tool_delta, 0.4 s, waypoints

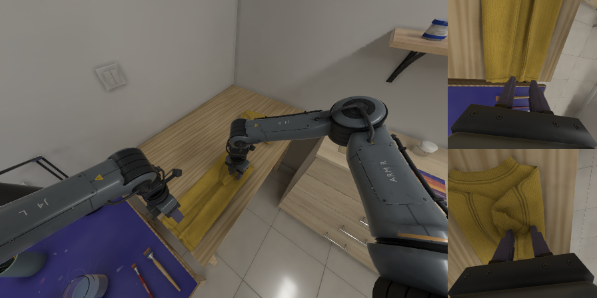R 57 628 369, 0 100 0, 79 0 -61, 36. L -169 551 160, 20 97 -16, 76 -26 -60, 30. Base. Head -30 50. Camera 669, 0 77 64, 100 0 0

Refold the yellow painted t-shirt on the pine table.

R500499502500500500494 L500500500 B500500500
